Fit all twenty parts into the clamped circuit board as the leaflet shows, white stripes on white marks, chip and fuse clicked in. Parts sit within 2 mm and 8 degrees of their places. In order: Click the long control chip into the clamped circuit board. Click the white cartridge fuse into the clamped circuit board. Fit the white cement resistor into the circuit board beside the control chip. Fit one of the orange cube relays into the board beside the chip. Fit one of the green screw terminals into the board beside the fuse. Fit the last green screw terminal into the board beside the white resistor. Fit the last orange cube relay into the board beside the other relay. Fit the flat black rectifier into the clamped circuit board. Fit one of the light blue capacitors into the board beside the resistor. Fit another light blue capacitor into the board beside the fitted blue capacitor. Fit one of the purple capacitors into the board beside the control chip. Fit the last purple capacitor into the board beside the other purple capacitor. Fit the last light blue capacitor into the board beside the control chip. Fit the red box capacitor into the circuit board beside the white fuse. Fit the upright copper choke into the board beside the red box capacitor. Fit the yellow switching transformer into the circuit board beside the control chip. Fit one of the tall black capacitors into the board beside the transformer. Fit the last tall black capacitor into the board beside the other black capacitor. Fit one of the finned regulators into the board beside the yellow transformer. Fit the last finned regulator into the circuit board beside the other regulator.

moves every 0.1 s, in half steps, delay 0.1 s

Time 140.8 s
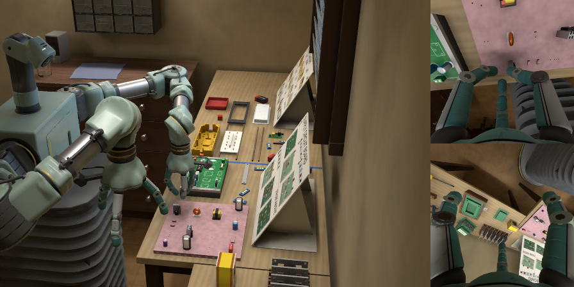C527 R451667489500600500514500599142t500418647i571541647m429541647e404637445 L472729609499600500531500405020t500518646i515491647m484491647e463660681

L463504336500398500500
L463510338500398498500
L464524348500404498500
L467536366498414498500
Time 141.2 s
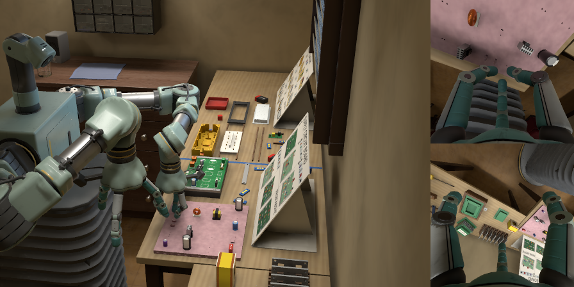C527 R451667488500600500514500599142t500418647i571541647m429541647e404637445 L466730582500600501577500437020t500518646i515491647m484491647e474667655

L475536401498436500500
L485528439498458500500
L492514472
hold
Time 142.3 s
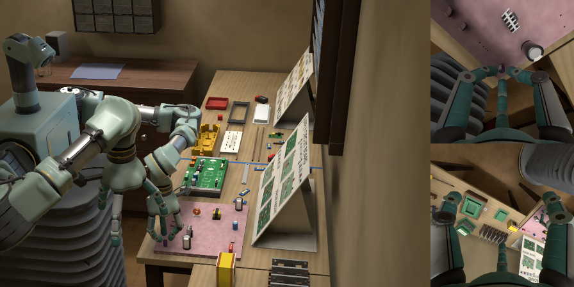C527 R451667488500600500514500599142t500418647i571541647m429541647e404637445 L462737565500600500595500469020t500518646i515491647m484491647e475676634

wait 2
L498500504
L498502504
L498510504
L498516502
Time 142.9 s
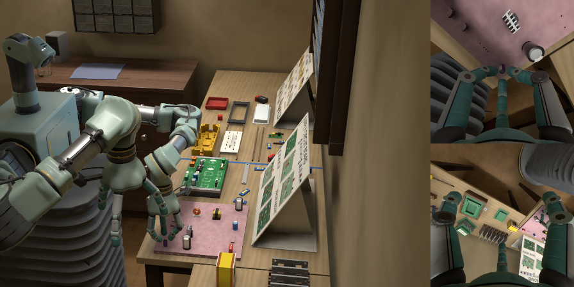C527 R451667488500600500514500599142t500418647i571541647m429541647e404637445 L462737566500600500595500469020t500518646i515491647m484491647e475676635

L498520502
L500520502
L500516502
L500510502
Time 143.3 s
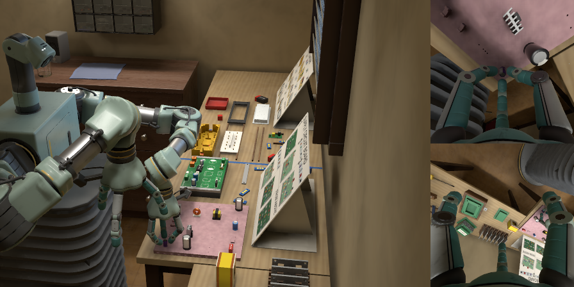C527 R451667489500600500514500599142t500418647i571541647m429541647e404637445 L462740566500600500595500469020t500518646i515491647m484491647e475679635

L498504502
hold
hold
Lt500496500i496502500m505503500
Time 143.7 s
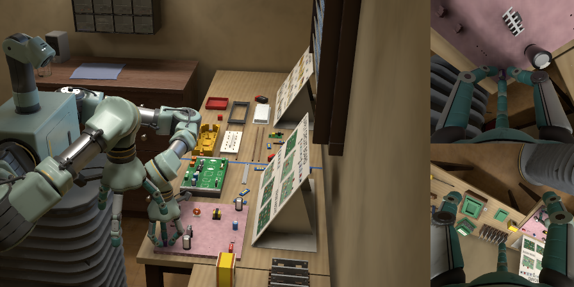C527 R451667489500600500514500599142t500418647i571541647m429541647e404637445 L462742566500600500595500469020t500518646i515491647m484491647e475680635

hold
Lt500496500i496503500
Lt500496500i496503500m505503500
Lt500496500i495503500m505503500
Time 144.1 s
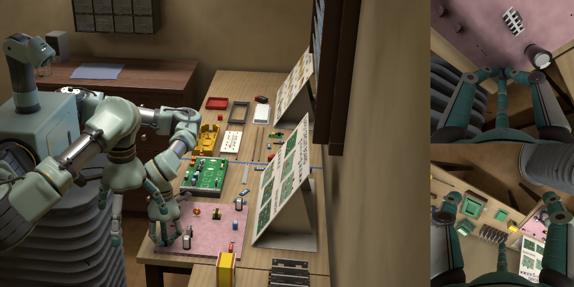C527 R451667489500600500514500599142t500418647i571541647m429541647e404637445 L462742566500600500595500469011t500514646i512493647m489494647e475680635

Lt500499499i497501498m503502498
Lt500496497i493504495m507504495
Lt500495497m508504494
Lm507503496
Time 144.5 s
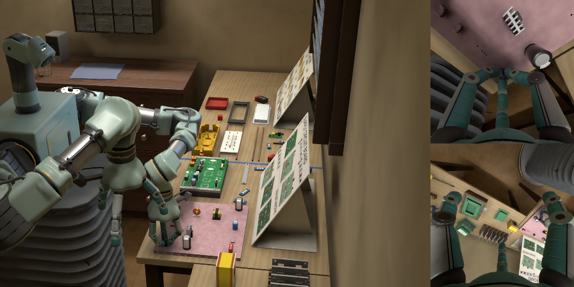C527 R451667488500600500514500599142t500418647i571541647m429541647e404637445 L462742566500600500595500469008t500513646i511494646m490495647e475680635

Li494503497
hold
hold
L498488502
L498474506
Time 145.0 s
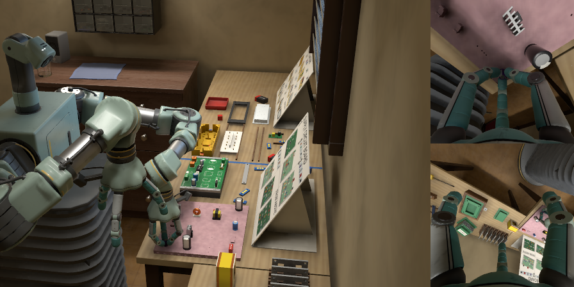C527 R451667489500600500514500599142t500418647i571541647m429541647e404637445 L462742566500600500595500469008t500513646i511494646m490494646e475680635

L503444526
L509422554
L519418595
L525434631
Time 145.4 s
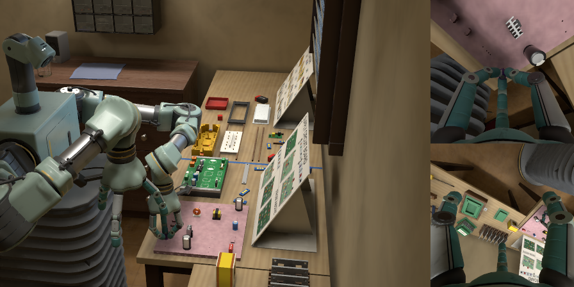C527 R451667488500600500514500599142t500418647i571541647m429541647e404637445 L463735569500600500595500469008t500513646i511494646m490494646e475675638

L529460659
L531478671
L534490674
L534496674
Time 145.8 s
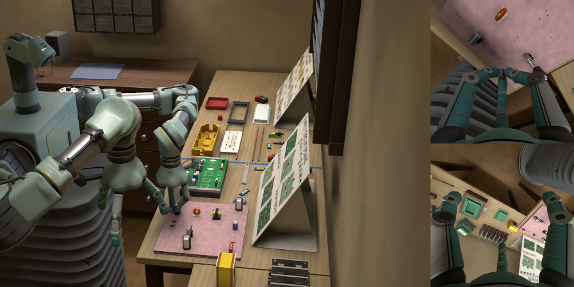C527 R451667489500600500514500599142t500418647i571541647m429541647e404637446 L468727591500600499595500469008t500513646i511494646m490494646e472668662

L534498676
L532498677
L532498677502500500500
L534498674
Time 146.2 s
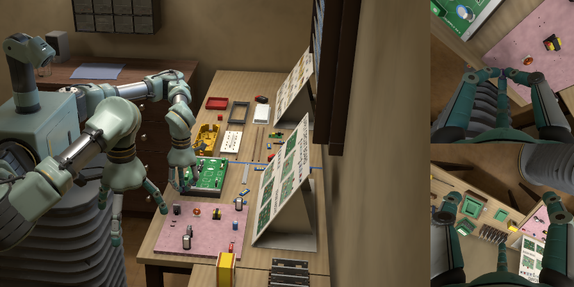C527 R451667489500600500514500599142t500418647i571541647m429541647e404637445 L474726623500600499595500469008t500513646i511494646m490494646e453664694

L532498675
L534498674
L534498674
L534500674
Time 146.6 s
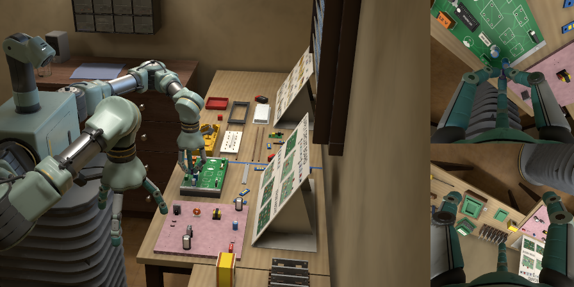C527 R451667489500600500514500599142t500418647i571541647m429541647e404637445 L480727648500600500595500469008t500513646i511494646m490494646e440663706

L531504671
L529510661
L523526629
L515540593
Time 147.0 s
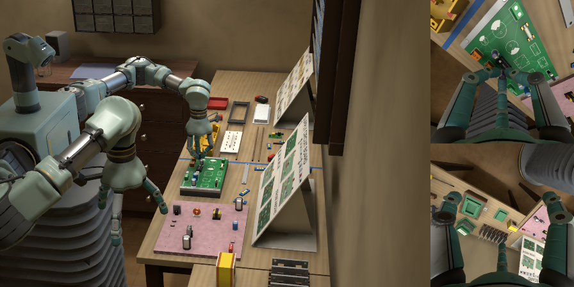C527 R451667489500600500514500599142t500418647i571541647m429541647e404637445 L485727675500600499595500469008t500513646i511494646m490494646e427663715

L509540552
L503532524
hold
L498506500
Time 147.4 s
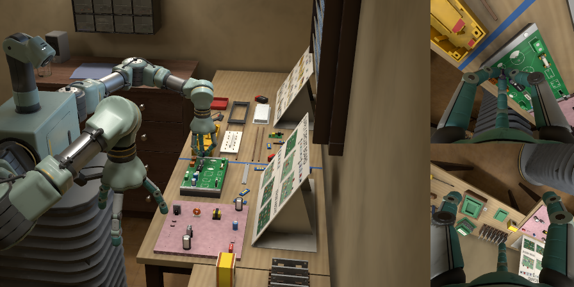C527 R451667489500600500514500599142t500418647i571541647m429541647e404637445 L488734688500600500595500469008t500513646i511494646m490494646e424665716

hold
hold
Li495504498m506504497
hold
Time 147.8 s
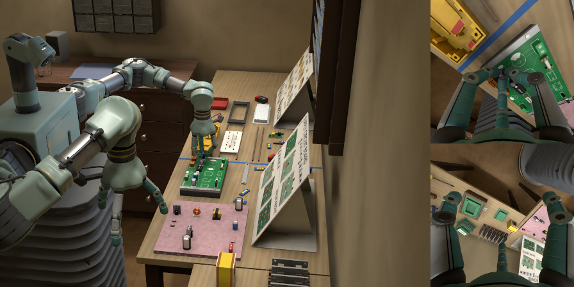C527 R451667489500600500514500599142t500418647i571541647m429541647e404637445 L488735688500600500595500469008t500513646i511494646m490494646e424665716

L498496498
L498496496
hold
hold
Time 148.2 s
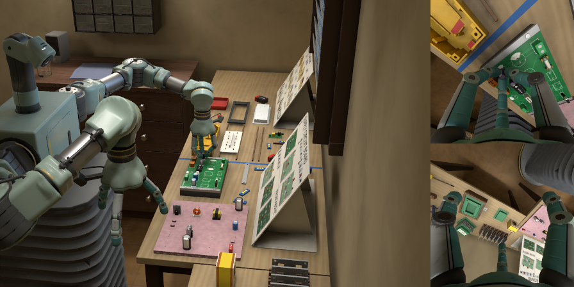C527 R451667489500600500514500599142t500418647i571541647m429541647e404637445 L488735687500600500595500469008t500513646i511494647m490495647e424665716

hold
hold
L496498498500506498500
L496498498502510498500
L496500498
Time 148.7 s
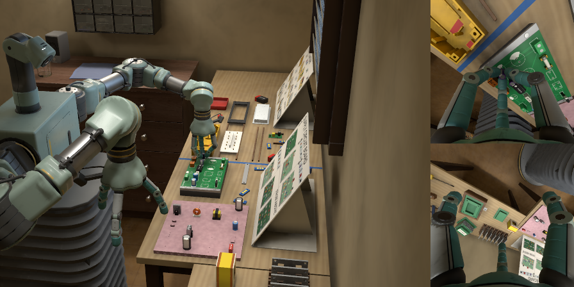C527 R451667489500600500514500599142t500418647i571541647m429541647e404637445 L488735687500600500595500467008t500513646i511494647m490495647e424665716

L496502500
L498504500
L498504500
L498506500
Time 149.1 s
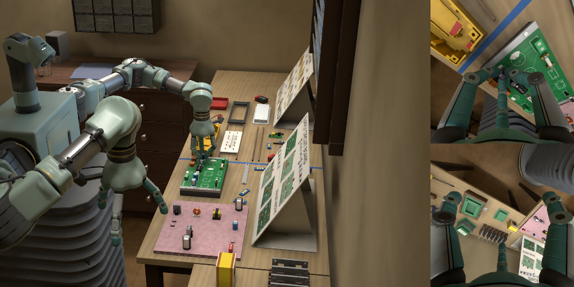C527 R451667489500600500514500599142t500418647i571541647m429541647e404637445 L488736687501600501594500465008t500513646i511494647m490495647e424665716

L498506498
hold
hold
hold
